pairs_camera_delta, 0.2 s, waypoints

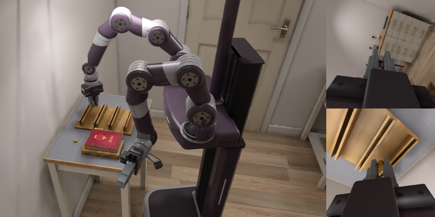R -353 -23 1509, -6 79 61, -79 34 -51, 15. L -138 247 994, -34 61 -71, -15 71 69, 14. Base. Camera 1018, 5 -79 -61

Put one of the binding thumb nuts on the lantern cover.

R: position x=+7 y=+31 z=-38 rotation rx=+0.1 ry=-7.8 rz=-6.3 grip=-15 | L: position x=+0 y=+0 z=+0 | base forward=+0 left=+0 turn_left=+0.0
